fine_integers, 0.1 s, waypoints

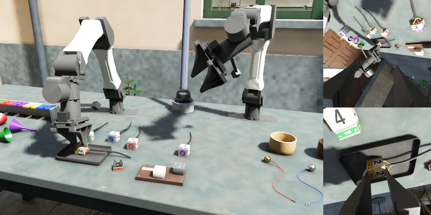R 450 -306 838, 24 6 -97, 9 99 8, 32. L 340 61 1024, 9 -80 -60, 84 38 -39, 75. Camera 1189 46 1246, -93 -11 -34, -12 99 0
45043,-30584,83804,1503,28959,1070,3235,33950,6084,102372,11167,21658,-10216,7500

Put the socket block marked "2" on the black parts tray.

45096,-30588,83571,1532,28954,1070,2267,33932,6107,102277,11172,21661,-10214,7500
